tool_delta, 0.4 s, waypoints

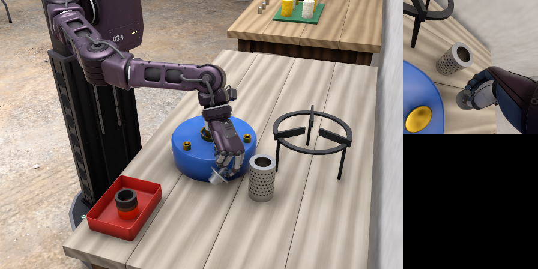R 34 590 749, -25 97 -1, 63 15 -76, 10, tips 13 28 104, 20 52 105, 6 51 105, -8 36 47, -18 35 43. Base. Camera 1474, -2 55 83, 100 3 0

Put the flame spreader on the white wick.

R498498488500500500490t501512496i499495498m499494497r500500500l500500500
